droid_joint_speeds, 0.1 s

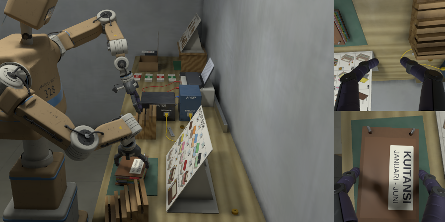R joints 52 10 -62 74 -68 -25 136, 398 1 55, 5 48 -88, 99 -12 0, 109, tips 0 -63 146, 0 62 147. L joints 118 38 -126 123 -59 -12 78, 413 269 203, 34 -1 -94, 3 100 0, 41, tips 0 29 146, 0 -28 147. Torso joints 550. Base. Camera 510 -1379 859, 2 93 -37, 100 -1 2

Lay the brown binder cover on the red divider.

[0.01, -0.01, 0.00, -0.01, 0.00, 0.00, 0.00, 0.25, 0.000, -0.019, -0.005, 0.000, 0.029, 0.000, 0.00, 0.00, 0.00, 0.00, 0.00, 0.00, 0.00, 0.67, 0.000, 0.000, 0.000, 0.000, 0.000, 0.000, 0.000, 0.000, 0.000, 0.00]
